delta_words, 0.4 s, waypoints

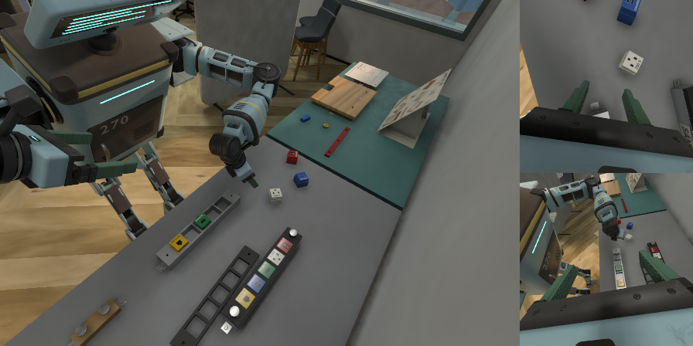R -235 338 333, 46 55 69, 84 -3 -54, 110. L 39 700 611, 42 88 21, 46 0 -89, 60. Base. Camera 805, 8 74 67, 99 -10 0

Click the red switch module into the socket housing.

R right 0 L right 76 up 4 away 87 ccw 27
